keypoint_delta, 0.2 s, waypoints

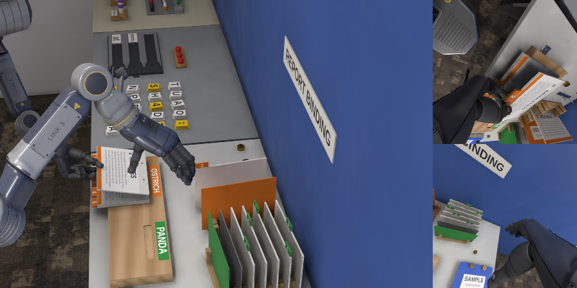R -116 816 1054, 0 100 0, 99 0 -12, 96, tips 15 -12 123, 21 106 124, 4 106 125, -13 107 122, -28 104 102. L -348 1177 1534, 97 9 -20, 11 -99 5, 0, tips 15 -41 124, 24 -54 125, 6 -55 125, -10 -43 56, -22 -42 51. Base. Camera 2135, 0 58 81, 100 0 0

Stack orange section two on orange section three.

R500500500 L500507502499499500499499499t503476489i497512495m500509496r500501500l501501501 B501500500
